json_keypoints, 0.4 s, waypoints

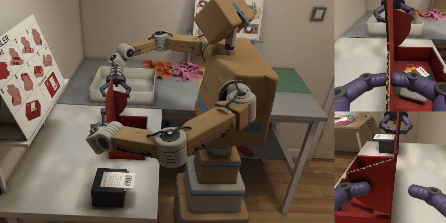R 482 -111 967, -3 94 -34, 100 2 -3, 49, tips 0 -34 132, 0 31 131. L 494 106 967, 1 -94 -34, -100 -2 3, 0, tips 0 7 128, 0 -7 130. Base. Camera 351 1181 1680, -7 -85 -52, -100 5 6
{"right": {"points": [485.4, -223.6, 1007.7, 447.7, -111.4, 968.0, 516.2, -110.2, 965.7], "thumb": [0.0, -34.4, 132.3], "index": [0.0, 30.8, 130.7]}, "left": {"points": [493.2, 219.1, 1007.6, 484.1, 106.0, 967.2, 504.1, 106.4, 966.5], "thumb": [0.0, 7.1, 128.3], "index": [0.0, -7.4, 129.7]}, "base": [0.0, 0.0, 0.000]}

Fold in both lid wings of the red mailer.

{"right": {"points": [484.9, -214.0, 1007.9, 453.0, -101.7, 967.8, 510.8, -100.8, 966.0], "thumb": [0.0, -27.9, 130.1], "index": [0.0, 22.7, 128.2]}, "left": {"points": [493.2, 218.3, 1007.8, 483.8, 105.3, 967.3, 504.2, 105.7, 966.7], "thumb": [0.0, -4.3, 120.0], "index": [0.0, 13.4, 114.8]}}
